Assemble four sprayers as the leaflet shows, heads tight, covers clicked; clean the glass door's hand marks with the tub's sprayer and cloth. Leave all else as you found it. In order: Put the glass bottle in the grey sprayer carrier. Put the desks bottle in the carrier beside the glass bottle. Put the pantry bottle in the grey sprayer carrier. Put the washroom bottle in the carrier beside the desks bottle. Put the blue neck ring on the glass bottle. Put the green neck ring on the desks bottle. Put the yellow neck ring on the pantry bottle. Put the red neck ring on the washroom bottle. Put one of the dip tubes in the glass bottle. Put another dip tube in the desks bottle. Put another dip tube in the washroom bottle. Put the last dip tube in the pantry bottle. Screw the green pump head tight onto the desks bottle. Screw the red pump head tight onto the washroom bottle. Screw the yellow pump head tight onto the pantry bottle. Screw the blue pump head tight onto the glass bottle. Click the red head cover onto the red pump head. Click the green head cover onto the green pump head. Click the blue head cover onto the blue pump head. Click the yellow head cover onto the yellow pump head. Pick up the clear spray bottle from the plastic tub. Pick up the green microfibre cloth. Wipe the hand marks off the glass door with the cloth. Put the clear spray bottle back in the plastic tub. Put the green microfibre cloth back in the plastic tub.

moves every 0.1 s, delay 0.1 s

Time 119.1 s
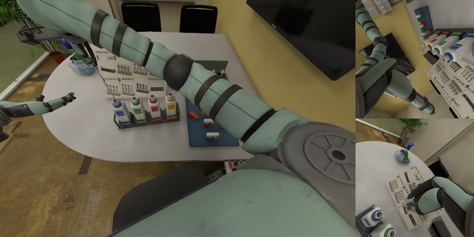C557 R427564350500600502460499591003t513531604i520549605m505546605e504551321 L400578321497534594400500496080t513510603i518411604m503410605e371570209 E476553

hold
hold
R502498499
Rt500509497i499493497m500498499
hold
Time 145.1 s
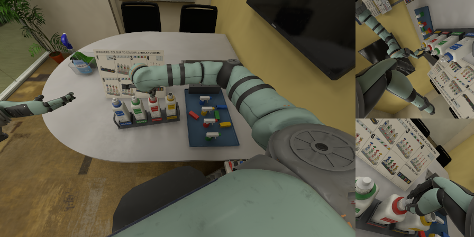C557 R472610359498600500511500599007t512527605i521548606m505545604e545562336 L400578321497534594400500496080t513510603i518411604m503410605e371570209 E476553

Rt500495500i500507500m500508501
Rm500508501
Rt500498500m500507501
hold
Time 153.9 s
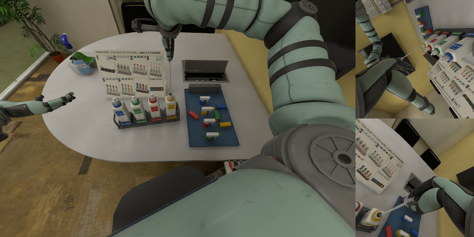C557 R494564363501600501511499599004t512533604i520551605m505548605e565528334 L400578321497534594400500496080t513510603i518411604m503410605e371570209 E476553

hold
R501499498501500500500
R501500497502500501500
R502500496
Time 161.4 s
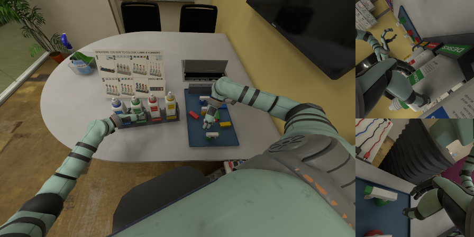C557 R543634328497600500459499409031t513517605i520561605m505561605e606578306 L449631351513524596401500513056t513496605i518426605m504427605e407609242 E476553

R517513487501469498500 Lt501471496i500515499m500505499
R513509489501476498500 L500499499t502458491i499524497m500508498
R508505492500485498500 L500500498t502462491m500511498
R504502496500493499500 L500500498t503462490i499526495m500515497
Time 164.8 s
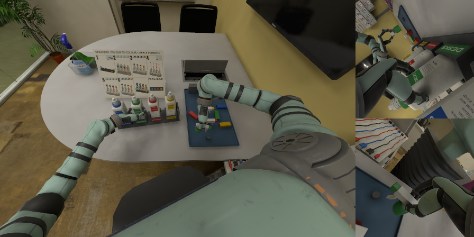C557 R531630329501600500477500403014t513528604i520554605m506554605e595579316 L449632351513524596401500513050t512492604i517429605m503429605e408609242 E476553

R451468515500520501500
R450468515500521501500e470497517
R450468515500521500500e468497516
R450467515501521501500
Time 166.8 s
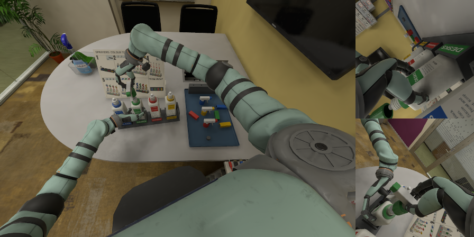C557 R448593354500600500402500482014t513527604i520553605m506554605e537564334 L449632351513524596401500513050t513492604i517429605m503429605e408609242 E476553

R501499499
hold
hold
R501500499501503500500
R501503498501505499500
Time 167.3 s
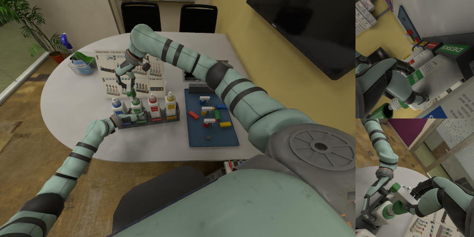C557 R449593354500600500402500482014t513527604i520553604m506554605e537564334 L449632351513524596401500513050t513492604i517429605m503429605e408609242 E476553

R501508498501504499500
R501512499 Lt505463490m500513498
R500512499
R500510499
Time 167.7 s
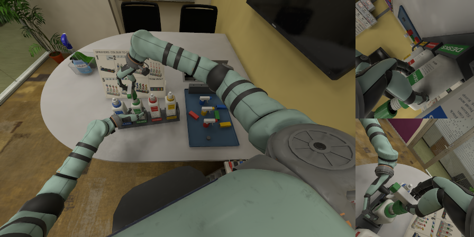C557 R449596354501600502401501487014t513527604i520553604m506554605e538566334 L449632351513524596401500513050t513492604i517429605m503429605e408609242 E476553

R501508499
R501507499500500500500
R501504499t502509498i499497500
hold
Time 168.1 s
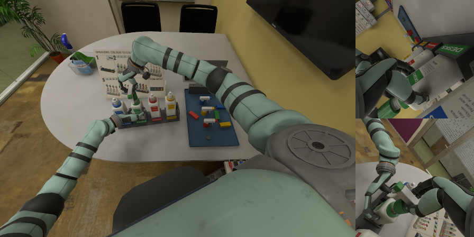C557 R449601354501600502401501487014t512527604i520553604m506553604e538568334 L449632351513524596401500513050t513492605i517429605m503429605e408610242 E476553

hold
hold
R501499499
R501500499
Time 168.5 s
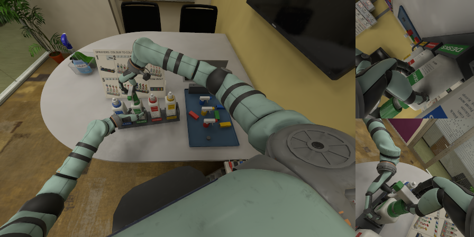C557 R449602354501600501401501487014t513527604i520554605m506553605e538568333 L449632351513524596401500513050t513492605i517429605m503429605e408609242 E476553

R500501499
R500502499
R501502499
R501502499
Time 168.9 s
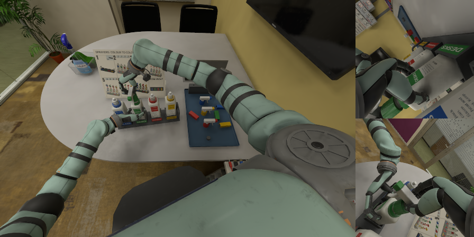C557 R449603354501600501401501487014t513527604i520554605m506554605e538569333 L449632351513524596401500513050t513492605i517429605m503429605e408609242 E476553

R501502500
R500502500
R500502500
hold
R501500500
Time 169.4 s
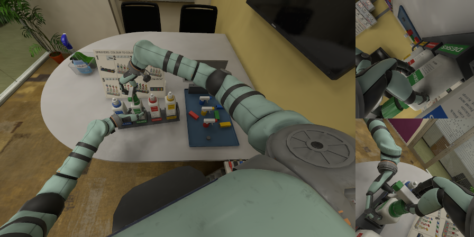C557 R448603354501600501401501487014t513527604i520554605m506553604e538569333 L449632352513524596401500513050t513492605i517429605m503430605e408609242 E476553

hold
R500500500
R500499501
hold
R501499500
R503498499
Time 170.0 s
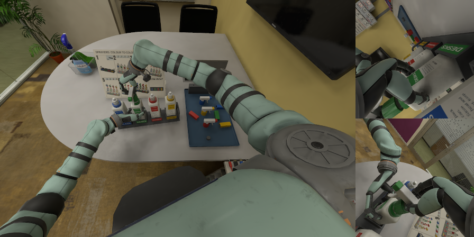C557 R448603354501600501401501487014t514527605i520554605m506553604e538569333 L449632351513524596401500513050t513492605i517429605m503430605e408609242 E476553

R502499499
R501500500
R501501500
R501502500 L500500498
R501502499
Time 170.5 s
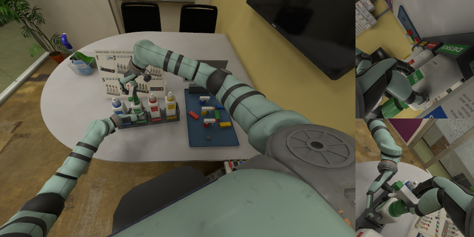C557 R449603354501600501401501487014t514527604i520554605m506553604e539569333 L449632351513524596401500513050t513492605i517429605m503429605e408609242 E476553

R501502500
R501501500t500509497i500495499m499497500
R501500499 Lt503462489m501512498
R501500498
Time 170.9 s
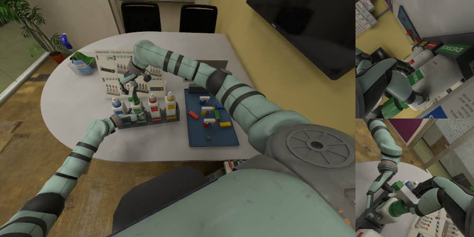C557 R449603354501600501401501487014t514527604i520554605m505554605e539569333 L449632351513524596401500513050t513492605i517429605m503429605e408609242 E476553

R501499498
R499499499
R499499498
R499498498
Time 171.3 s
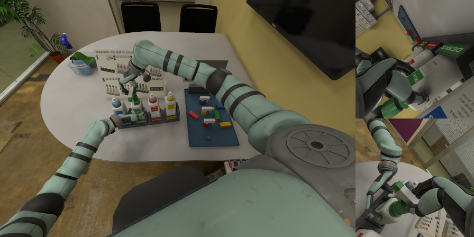C557 R449603354501600501401501487014t513527604i520553605m505553605e539569333 L449632351513524596401500513050t513492605i517429605m503429605e408610242 E476553

hold
R499500500
R500501500
R500502499
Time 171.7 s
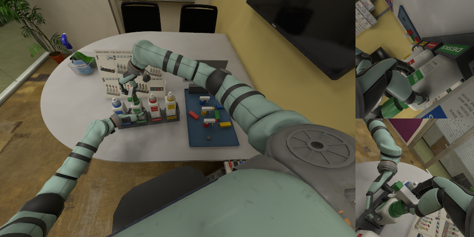C557 R448603354501600501401501487014t513526604i520553605m505553605e538569333 L449632351513524596401500513050t513492605i517429605m503429605e408610242 E476553

hold
R501501500
R500500501
hold
R500500500
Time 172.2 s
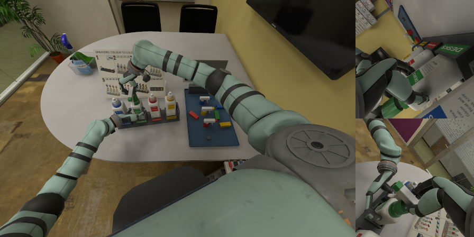C557 R448603354501600501401501487014t513526604i520553605m505553605e538569333 L448632351513524596401500513050t513492605i517429605m503429605e408610242 E476553

R501498501
R501499502
R501499501
R502498500
R501499500
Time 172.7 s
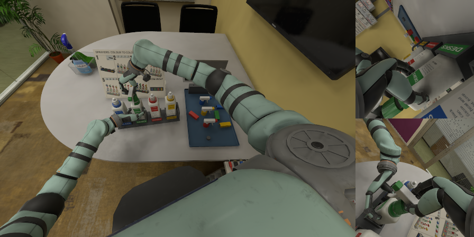C557 R448603354501600501401501487014t514526604i520553605m505553605e538569333 L449632351513524596401500513050t513492605i517429605m503429605e408610242 E476553

R501500500t498510497i499496498
R501501499
R501502500
R501502500
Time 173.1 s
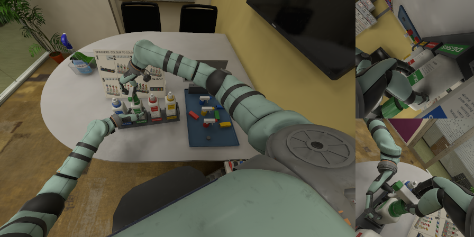C557 R449603354501600501401501487014t513527604i520553605m505553605e538569333 L449632351513524596401500513050t513492605i517429605m503429605e408610242 E476553

R501503500
hold
hold
R501503500
hold
R501502500
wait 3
R501501501
R502500502
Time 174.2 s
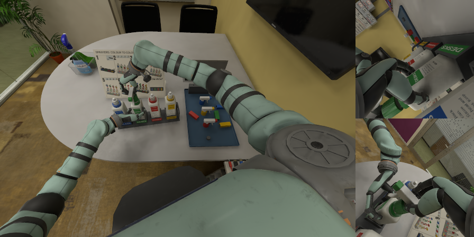C557 R449604354501600501401501487014t513527604i520553605m505553605e538569333 L449632352513524596401500513050t513492605i517429605m503429605e408610242 E476553

hold
R503500500
R503499499
hold
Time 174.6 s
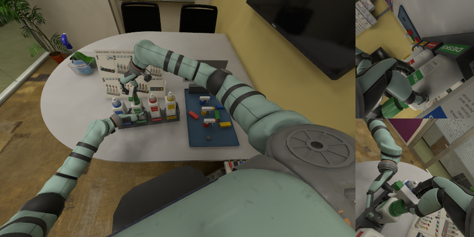C557 R449603355501600501401501487014t513527604i520554605m505553605e539569333 L449632351513524596401500513050t512492605i517429605m503429605e408610242 E476553

R501499499
R501498498
R501500498t498508498m501496498
R501501498
R501502499
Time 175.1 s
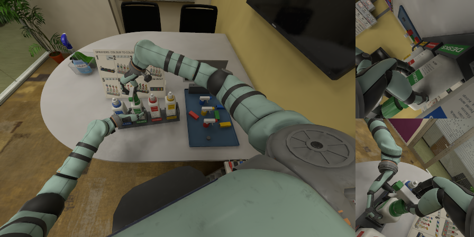C557 R449603354501600502401501487014t513527604i520554605m505554605e539569333 L449632351513524596401500513050t512492605i517429605m503429605e408610242 E476553

hold
R500502499
hold
R501500498
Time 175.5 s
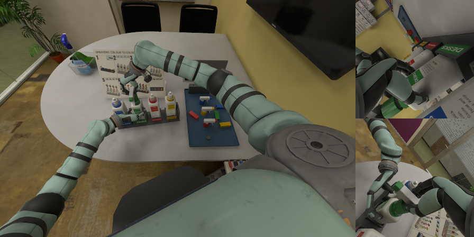C557 R449604354501600502401501487014t512527604i520554605m506554605e539569333 L449632351513524596401500513050t512492605i517429605m503429605e408610242 E476553

R501500498
R500500498t500508497
R499499498
R499500498
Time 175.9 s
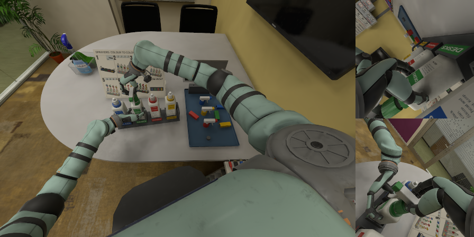C557 R449603354501600502401501487014t512527604i520554605m506554605e539569333 L449632351513524596401500513050t512492605i517429605m503429605e408610242 E476553

R499499498
R499498499
R499499499t501510497
R500501499
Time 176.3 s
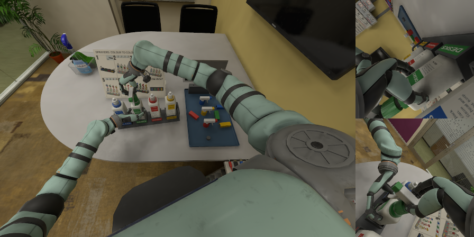C557 R449603353501600502401501487014t512526604i520553604m506553605e539569333 L449632351513524596401500513050t512492605i517429605m503429605e408610242 E476553

Lt505463489m500512498
R501501499
hold
R499501500
R499500500
hold
